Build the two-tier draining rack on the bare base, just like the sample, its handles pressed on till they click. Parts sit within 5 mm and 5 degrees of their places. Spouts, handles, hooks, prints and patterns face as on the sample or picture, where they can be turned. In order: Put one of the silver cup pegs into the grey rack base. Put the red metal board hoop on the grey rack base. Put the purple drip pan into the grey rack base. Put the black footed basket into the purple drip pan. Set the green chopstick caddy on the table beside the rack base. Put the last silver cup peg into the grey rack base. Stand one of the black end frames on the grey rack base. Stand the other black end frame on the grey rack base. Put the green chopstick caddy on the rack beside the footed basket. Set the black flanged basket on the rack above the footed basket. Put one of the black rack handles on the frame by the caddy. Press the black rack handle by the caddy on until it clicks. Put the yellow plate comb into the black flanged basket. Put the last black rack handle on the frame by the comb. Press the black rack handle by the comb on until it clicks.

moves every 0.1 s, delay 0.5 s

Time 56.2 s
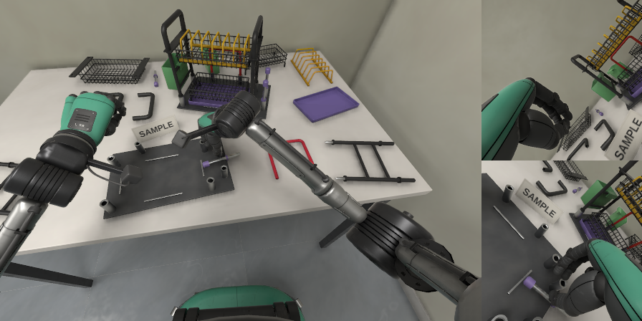C553 R482605341497600503449496586023t515528625i523566625m506566625r490540566l479539560e563588275 L430576340483568572487571430000t516455621i524446625m506448624r491460558l479463554e401589216 E497545

L495493501501495481500
L495493500501495480500
L494492500502495480500
L494492500502495481500
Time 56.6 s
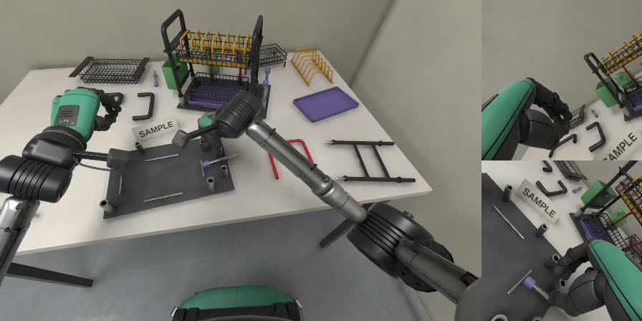C553 R482605341497600503449496586023t515528625i523566625m506566625r490540566l479539560e563588275 L429574341498569572512572431000t516455621i524446625m506448624r491460558l479463554e407593216 E497545

L493491499502495481500
L493491498502495481500
L493490497502495480500e514506503
L494490497502495481500
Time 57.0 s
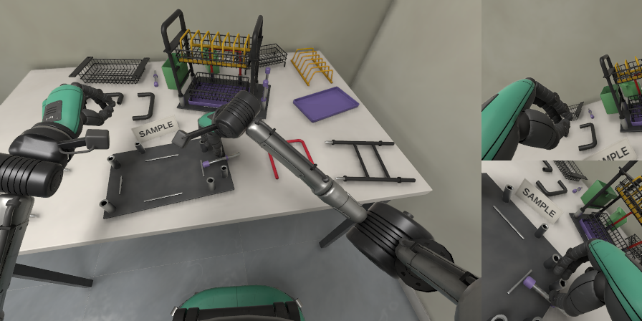C553 R482605341497600503449496586023t515528625i523566625m506566625r490540566l479539560e563588275 L427571341512567573536566434000t516455621i524446625m506448624r491460558l479463554e414597217 E497545

L494489496502495481500
L493489496502495481500
L493489495502494480500e508502503
L493490495502494481500e502501501
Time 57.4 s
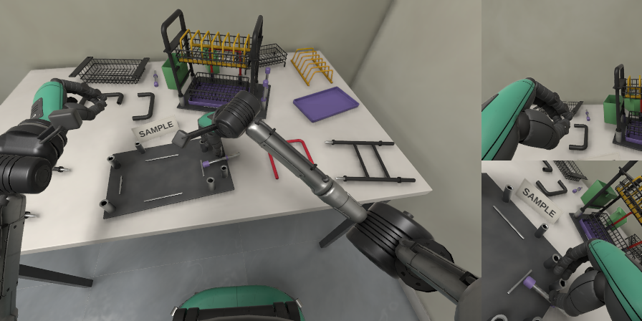C553 R482605341497600503450496586023t515528625i523566625m506566625r490540566l479539560e563588275 L425567340525560576557555439000t516455621i524446625m506448624r491460558l479463554e421599218 E497545

L493490495502495482500e499500501
L493491496502495484500e499500501
L495493497502496487500e500500502
L497495498501497491500
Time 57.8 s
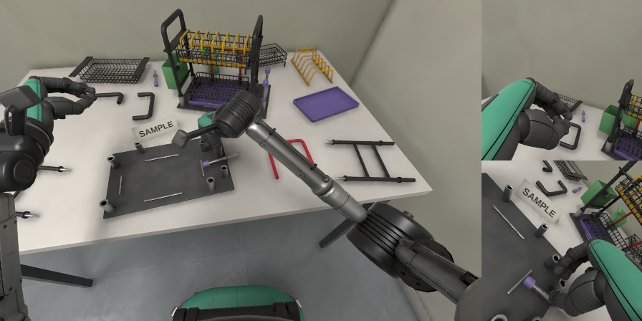C553 R482605341497600503449496586023t515528625i523566625m506566625r490540566l479539560e563588275 L423562339534550580574538445000t516455621i524446625m506448624r491460558l479463554e426601220 E497545

hold
hold
hold
R499508499499501500500
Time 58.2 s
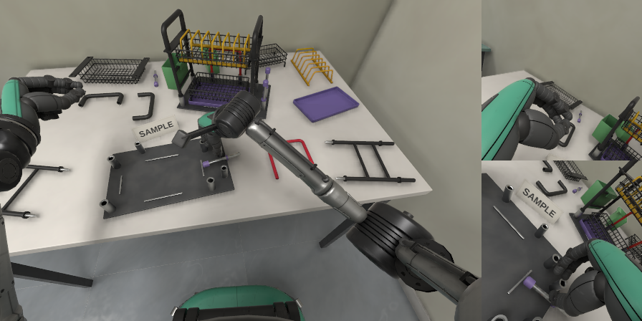C553 R482605341497600503449496586023t515528625i523566625m506566625r490540566l479539560e563588275 L420559337539539584585521451000t516455621i524446625m506448624r491460558l479463554e426601220 E497545

R498517499
R498523499
R498523500499500500500
R499520500
R499517500
